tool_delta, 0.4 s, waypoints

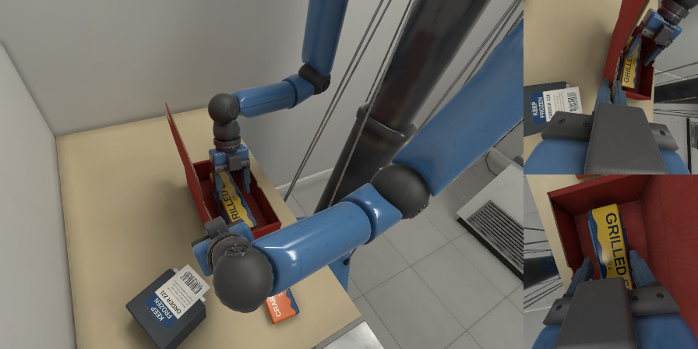R -6 609 480, 17 90 -40, -92 -1 -40, 67. L -33 500 289, -23 69 68, 86 -18 47, 9. Base. Camera 1559, 9 74 67, 99 -12 0

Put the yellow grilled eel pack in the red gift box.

R513499473480499539473 L499478503485499485499 B500500500
